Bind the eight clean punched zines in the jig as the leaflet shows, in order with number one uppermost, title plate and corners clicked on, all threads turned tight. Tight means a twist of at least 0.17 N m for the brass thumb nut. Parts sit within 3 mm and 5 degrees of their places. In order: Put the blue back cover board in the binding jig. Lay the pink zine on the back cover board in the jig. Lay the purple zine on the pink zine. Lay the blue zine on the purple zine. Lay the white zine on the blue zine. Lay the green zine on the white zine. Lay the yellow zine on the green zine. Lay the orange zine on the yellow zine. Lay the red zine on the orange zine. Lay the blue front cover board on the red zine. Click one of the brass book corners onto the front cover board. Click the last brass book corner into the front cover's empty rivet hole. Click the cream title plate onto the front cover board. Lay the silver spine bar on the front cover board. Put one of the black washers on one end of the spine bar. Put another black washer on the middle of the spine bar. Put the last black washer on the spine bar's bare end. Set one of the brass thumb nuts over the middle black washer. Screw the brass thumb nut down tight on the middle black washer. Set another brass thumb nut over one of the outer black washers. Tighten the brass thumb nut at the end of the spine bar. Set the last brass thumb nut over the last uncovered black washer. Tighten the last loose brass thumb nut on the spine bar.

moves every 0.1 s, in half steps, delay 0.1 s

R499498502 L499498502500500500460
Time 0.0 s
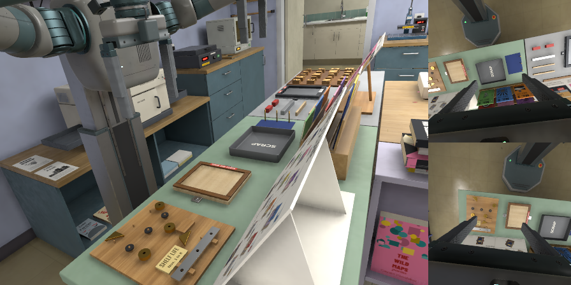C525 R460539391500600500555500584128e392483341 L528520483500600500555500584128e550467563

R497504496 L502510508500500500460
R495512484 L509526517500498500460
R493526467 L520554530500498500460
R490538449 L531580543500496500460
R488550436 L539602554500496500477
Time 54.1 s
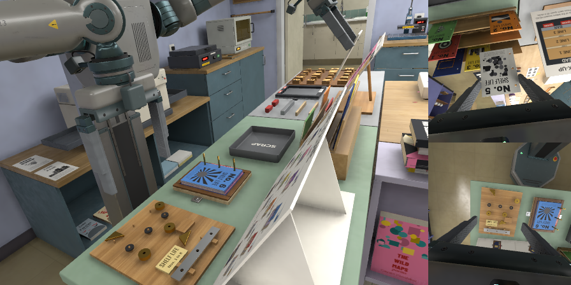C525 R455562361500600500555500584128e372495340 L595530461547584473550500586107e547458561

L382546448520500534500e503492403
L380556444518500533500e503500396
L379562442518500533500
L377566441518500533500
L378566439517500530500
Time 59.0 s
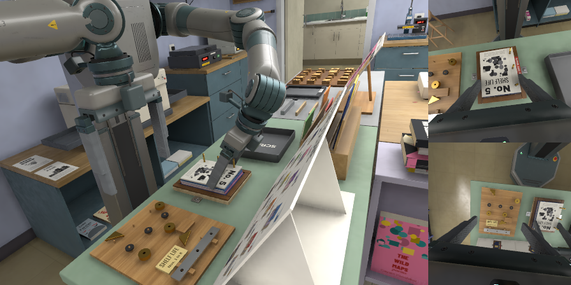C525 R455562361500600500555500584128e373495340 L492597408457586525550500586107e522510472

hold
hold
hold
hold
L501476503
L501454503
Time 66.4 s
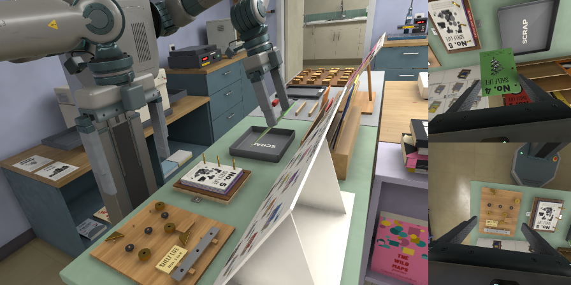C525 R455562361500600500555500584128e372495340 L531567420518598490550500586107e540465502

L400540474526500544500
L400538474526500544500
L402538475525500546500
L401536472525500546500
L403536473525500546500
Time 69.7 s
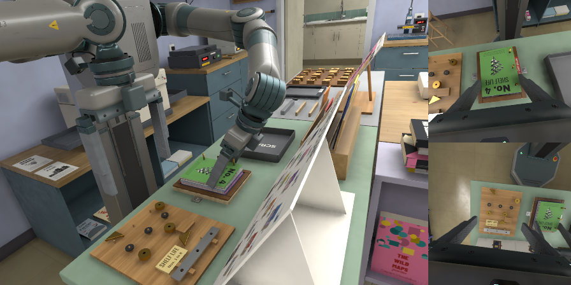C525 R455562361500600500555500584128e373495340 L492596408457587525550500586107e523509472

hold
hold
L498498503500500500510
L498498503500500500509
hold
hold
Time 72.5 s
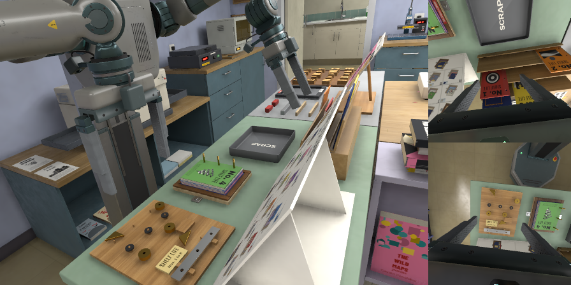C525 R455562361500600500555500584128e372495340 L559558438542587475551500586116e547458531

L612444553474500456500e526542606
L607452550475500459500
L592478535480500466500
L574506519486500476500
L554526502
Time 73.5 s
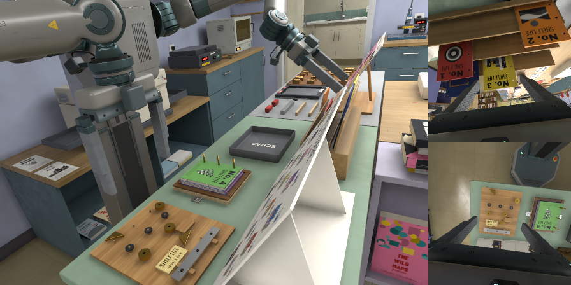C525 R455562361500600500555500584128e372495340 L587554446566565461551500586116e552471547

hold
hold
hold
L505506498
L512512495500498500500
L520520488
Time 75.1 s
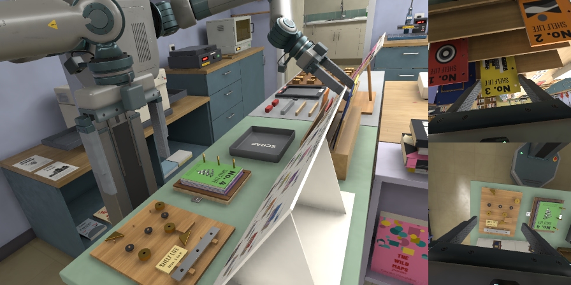C525 R455562361500600500555500584128e372495340 L592560443566564462550500586107e553476544

L499498502500500500490
L499498502501500498490
L499498502501500498490
hold
hold
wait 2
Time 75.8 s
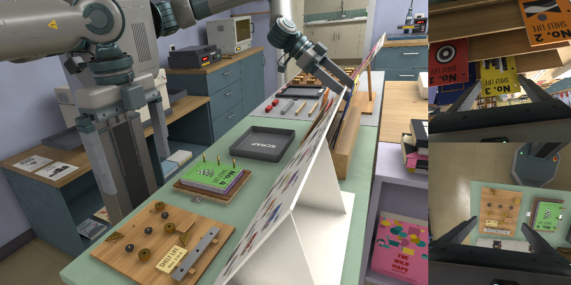C525 R455562361500600500555500584128e372495340 L592560443566565462550499586107e553475543

L503478502e497484498
L507454499e493466501
L512418495e488446505
L516392493e484434505
L517374491e480428507
L512372491499500502500e476424505
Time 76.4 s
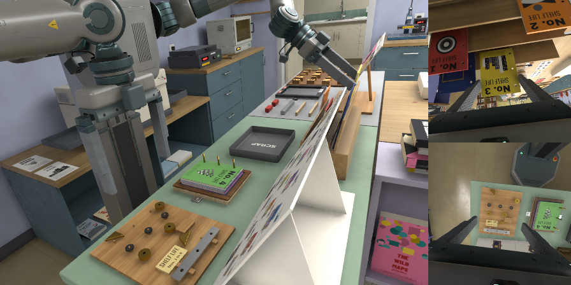C525 R455562361500600500555500584128e372495340 L594548442566565462550499586107e550465545

L496392491504500509500
L474418490510500519500
L446452490516498529500
L424476488521498537500
L408496488523500540500
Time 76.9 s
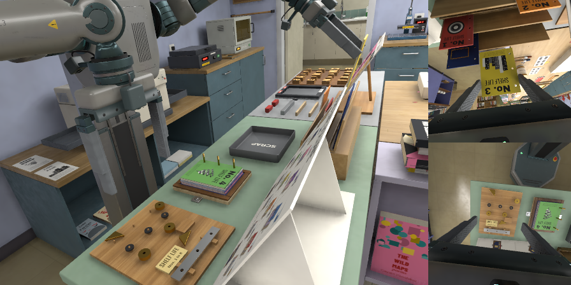C525 R455562361500600500555500584128e372495340 L591530439559573466550500587107e545452542

L401508484524500543500
L394526480524502543500
L387542473525500541500
L381560468523500540500
L376570463522500538500e494532405
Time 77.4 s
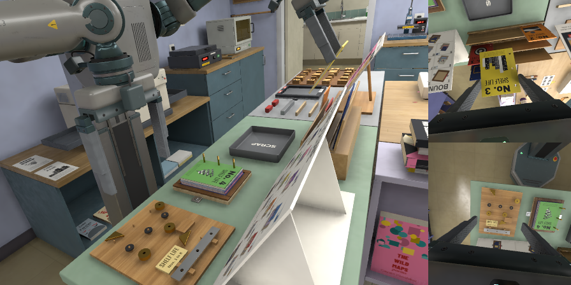C525 R455562361500600500555500584128e372495340 L571534435536591480550500587107e543451529

L373578461522500538500e493542402
L371578460521500537500e491550401
L371580460520500538500e489558400
L371578460520500538500e488568402
L373578461520500538500e485574400
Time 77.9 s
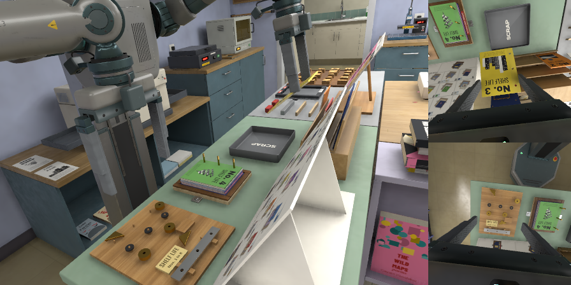C525 R455562361500600500555500584128e372495340 L546550426511599495550499587107e541460510

L372576458521500537500
L372576458521500537500
L372576458522500538500
L372574458520500538500
L372574458520500538500
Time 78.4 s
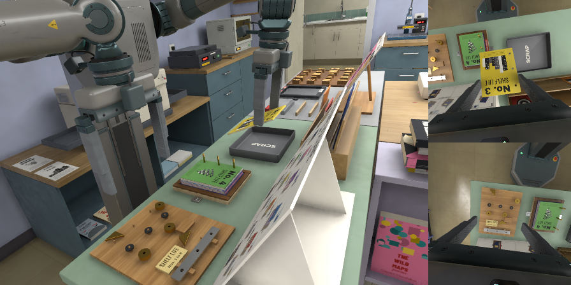C525 R455562361500600500555500584128e372495340 L521566417485598510550499587107e536476491

L373572461520500538500
L377570461519500536500
L394560468517500530500e439594420
L415552476514500524500e444578437
L446540486507500516500e460554457
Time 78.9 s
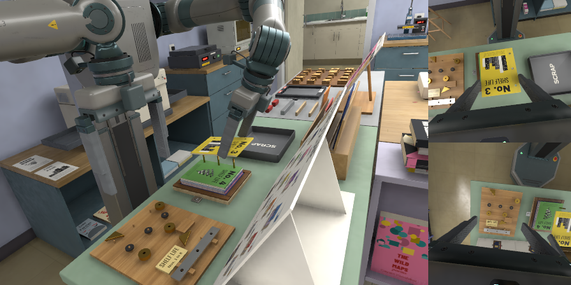C525 R455562361500600500555500584128e372495340 L497580409462589523550499587107e526496475

L472534493e474544472
Le487528486
L496512503
hold
hold
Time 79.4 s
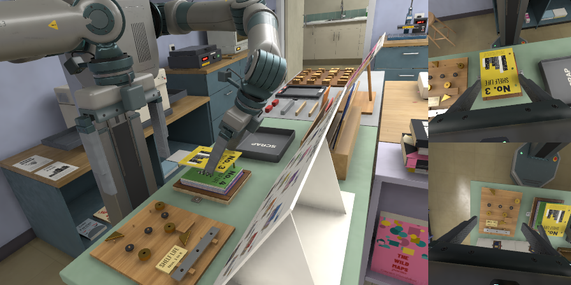C525 R455562361500600500555500584128e373495340 L492585407457587525550500586107e524501472

L498498503
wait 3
L498500503
L497504505502500501500
L496510507
L494514506
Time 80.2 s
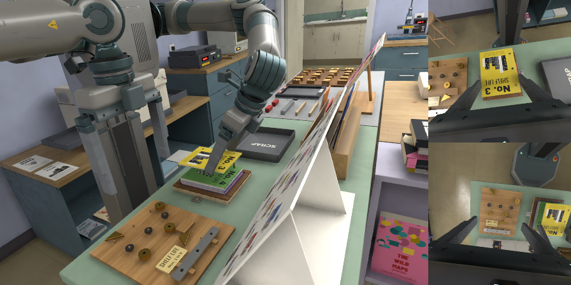C525 R455562361500600500555500584128e373495340 L492586408457587525550500587107e524501472

L496516507
L497520505
L500528504
L500534504
L498534503
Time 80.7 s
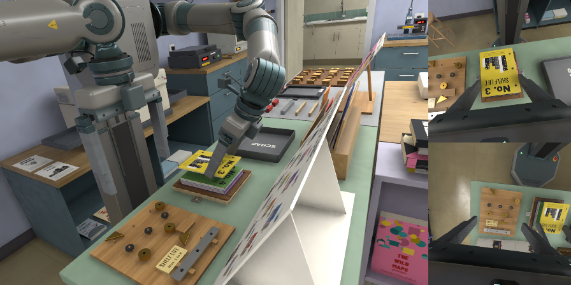C525 R455562361500600500555500584128e373495340 L491590408456586526550499587107e523505472

L498528503
hold
L498508503500500500500
hold
hold
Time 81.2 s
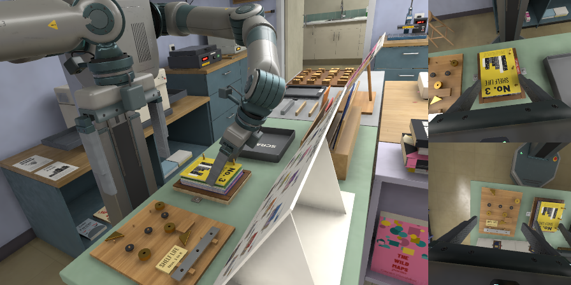C525 R455562361500600500555500584128e373495340 L491595408457586526550499586107e522508471

hold
L498498503500500500510
L498498503500500500509
hold
hold
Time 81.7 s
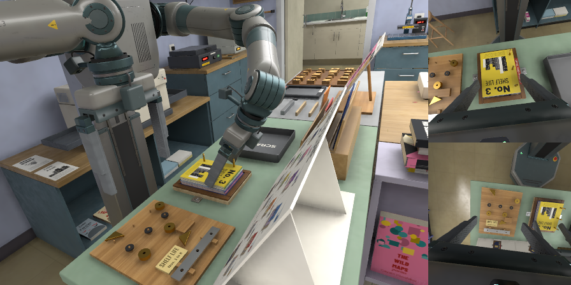C525 R455562361500600500555500584128e373495340 L491595408457586526550499586116e522508471

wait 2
L501470503
L503446506498500499500e508460502
L519430520495500493500e528436520
L539436540491500483500
L567450565485500473500
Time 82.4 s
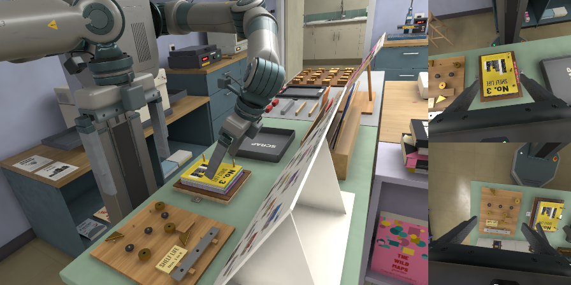C525 R455562361500600500555500584128e373495340 L494587410460588525550499586116e526499475

L589462586478500465500
L605470600474500460500
L610474607473500458500e567398622
L610474607474500456500
L610472607474502456500
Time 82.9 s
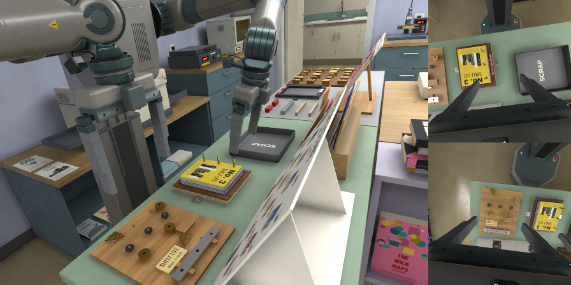C525 R455562361500600500555500584128e372495340 L514581428486599509550500587116e541478498

L611472605474502456500
L611470605474502456500e526424622
L610470607474500456500e526448629
L610468607474500456500e532484644
L610468607474500456500e537522660
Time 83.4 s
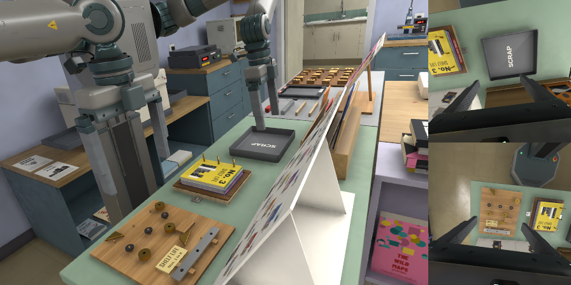C525 R455562361500600500555500584128e372495340 L536576449516598491551500586116e548465525

L611468605474500456500e531534666
L611466605474500456500e523550673
L611464605472500455500e510560675
L609464604473500453500e501578686
L611464605473500453500e486584685
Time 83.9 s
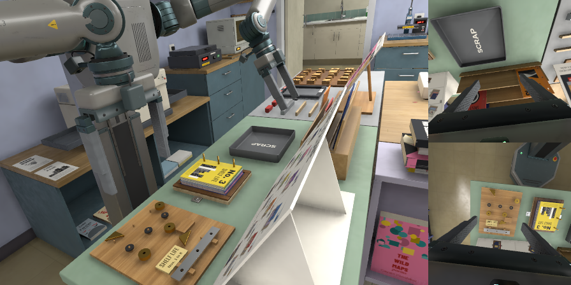C525 R455562361500600500555500584128e372495340 L558569470544586474551500586116e552474560

L607466603475500454500e473580675
L602472596475498459500e462586662
L586492571482498467500e468578619
L571516542488498477500e480566569
L553532516494500485500e495542522
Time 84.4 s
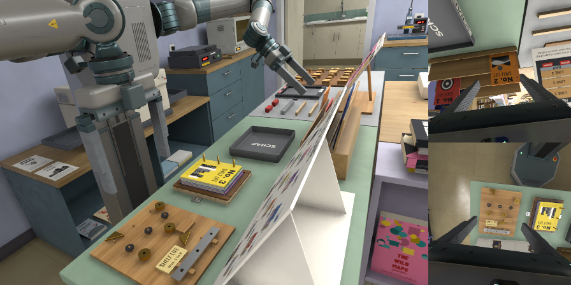C525 R455562361500600500555500584128e372495340 L577566486564567462551500586116e546490590

L538536498
L521526496497500496500
hold
hold
hold
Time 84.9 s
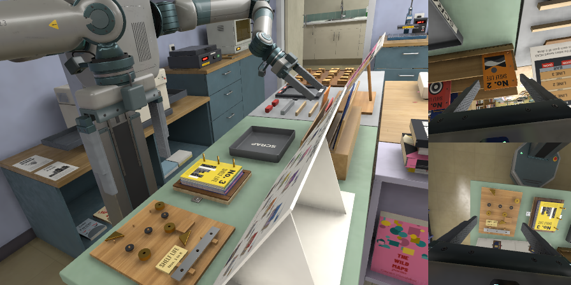C525 R455562361500600500555500584128e372495340 L582571486566564461551500586116e546494590

hold
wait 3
L504506497
L511512492
L519522486
L523526483
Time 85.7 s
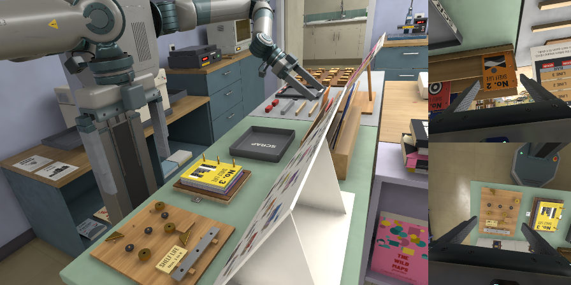C525 R455562361500600500555500584128e372495340 L583572485566564461551500586116e547495588

L522524485
L517518489
L510510494
hold
hold
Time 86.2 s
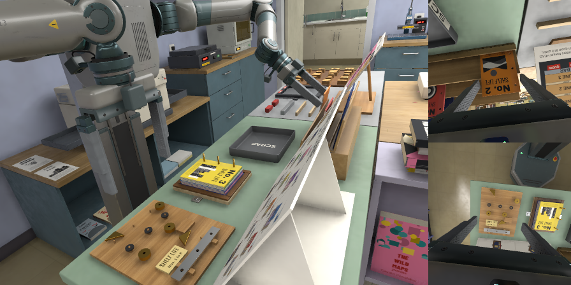C525 R455562361500600500555500584128e372495340 L587577482566565461551500586116e548496585

hold
L499498502500500500460
L499498502500500500460
L499498502500500500460
L499498502501500498490
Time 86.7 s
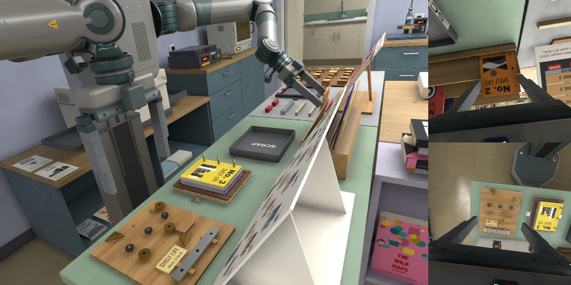C525 R455562361500600500555500584128e372495340 L587577482566564461551500586107e548496585

L499498502501500498490
L499498502500500500490
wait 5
L503478499
L505456496
L505426491502500501500
L499412486503500506500e500438491
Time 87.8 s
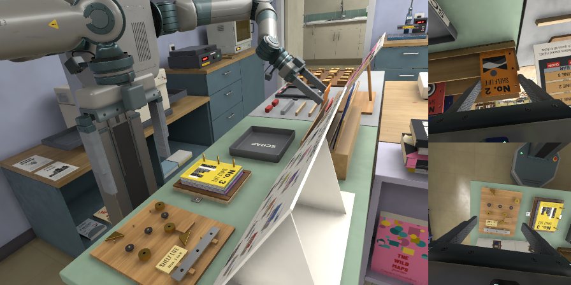C525 R455562361500600500555500584128e372495340 L588572482566565462551500586107e548494586

L479424477509500517500
L458444468515500527500
L439468461522500535500
L428482457524500539500
L415492451525500541500
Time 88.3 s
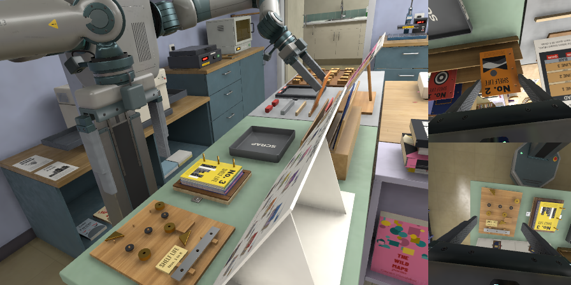C525 R455562361500600500555500584128e372495340 L581561476554578469551500586107e550480577

L408500444525500541500
L399510435523500540500e512460376
L393520424522500538500e510472366
L387526419522500538500e506486357
L383532414521500537500e503502355
